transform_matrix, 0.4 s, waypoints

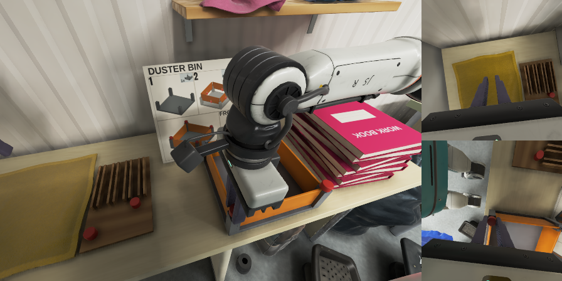R 294 -111 106, 1 0 -100, 100 2 1, 24. L 535 372 164, 25 1 -97, 2 -100 0, 20. Base. Head -15 42. Camera 151 -22 437, 72 -19 -67, -26 -97 0
right matrix: -0.016 1.000 0.005 0.294 1.000 0.016 0.001 -0.111 0.001 0.005 -1.000 0.106; gripper: 0.024
left matrix: 0.968 0.016 0.252 0.535 0.015 -1.000 0.006 0.372 0.252 -0.002 -0.968 0.164; gripper: 0.020
base: 0.000 0.000 0.000
head: -0.263 0.734

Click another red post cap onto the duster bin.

right matrix: -0.016 1.000 -0.003 0.294 1.000 0.016 0.003 -0.111 0.003 -0.003 -1.000 0.103; gripper: 0.022
left matrix: 0.968 0.016 0.252 0.535 0.015 -1.000 0.006 0.372 0.252 -0.002 -0.968 0.165
